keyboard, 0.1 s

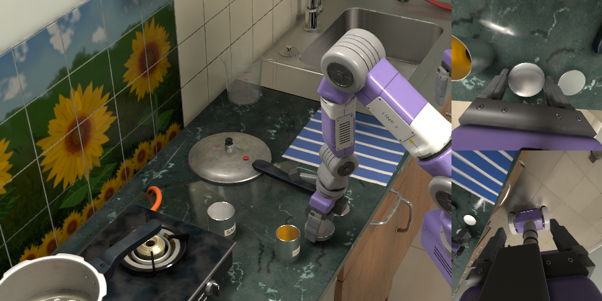R 534 1005 1554, 0 100 0, 97 0 26, 94. L 182 1232 1346, -14 98 10, 56 0 83, 72. Camera 1264, -2 60 80, 100 4 0

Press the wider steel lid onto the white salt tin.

L> a1 r7 s1 x6
